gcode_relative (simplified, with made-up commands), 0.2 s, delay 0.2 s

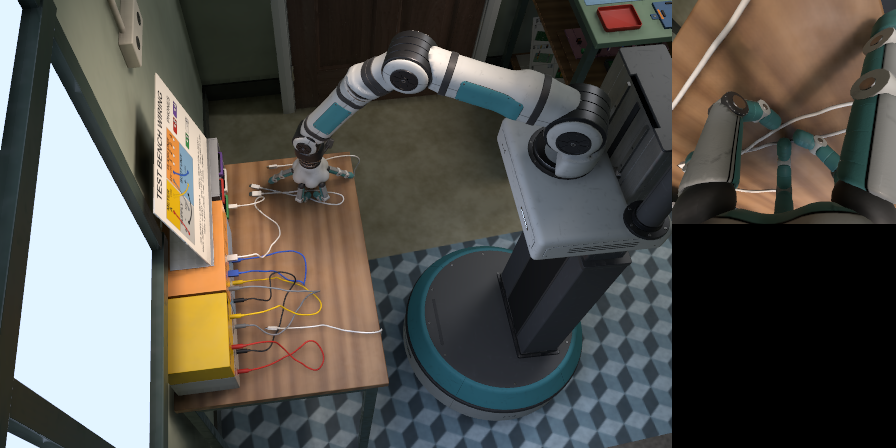R 596 -231 784, 1 0 -100, 3 100 0, 22, tips 0 -19 132, 113 -37 129, 11 16 132, -11 16 132, -112 -36 129. Base. Camera 628 781 2360, -5 -49 -87, -99 11 0

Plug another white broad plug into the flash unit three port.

G91 G1 X0.0 Y0.0 Z0.0 A0.0 B0.0 C0.0 S16.3
M100 (thumb) 0.0 4.8 0.2
M100 (middle) -2.5 -3.9 0.4
M100 (ring) 2.5 -4.1 0.3
